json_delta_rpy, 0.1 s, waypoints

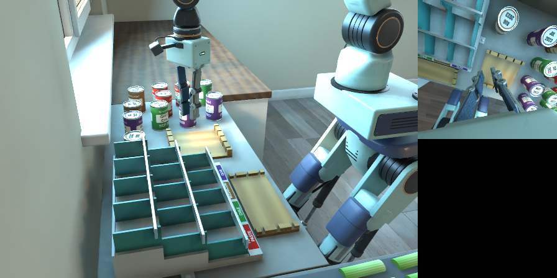R 491 -29 930, 0 1 -100, 55 -84 -1, 22. Base. Camera 635 792 1299, -20 -85 -48, -97 23 0

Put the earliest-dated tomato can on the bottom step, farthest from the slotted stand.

{"arm": {"position": {"x": 4.2, "y": -34.3, "z": 3.1}, "rotation": {"roll": -0.2, "pitch": 0.0, "yaw": -8.7}}, "base": {"forward": 0.2, "left": 0.3, "turn_left": 0.0}}
